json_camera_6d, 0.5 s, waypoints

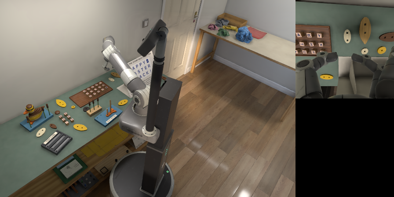R -343 -278 2103, -5 73 68, 68 -47 56, 35, tips 0 -30 158, 30 124 157, 0 28 160, -30 125 157. Base. Camera 2202, 8 -74 -67
{"arm": {"position": [-0.343, -0.278, 2.103], "rotation": [-0.730, -0.492, 0.474, 0.681, -0.471, 0.560], "gripper": 0.035, "thumb": [0.000, -0.030, 0.158], "index": [0.030, 0.124, 0.157], "middle": [0.000, 0.028, 0.160], "ring": [-0.030, 0.125, 0.157]}, "base": [0.000, 0.000, 0.000]}

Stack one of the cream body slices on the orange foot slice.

{"arm": {"position": [-0.364, -0.221, 2.199], "rotation": [-0.796, -0.452, 0.401, 0.601, -0.520, 0.607], "gripper": 0.035, "thumb": [0.000, -0.031, 0.158], "index": [0.030, 0.124, 0.157], "middle": [0.000, 0.028, 0.160], "ring": [-0.030, 0.125, 0.157]}, "base": [0.000, 0.000, 0.001]}
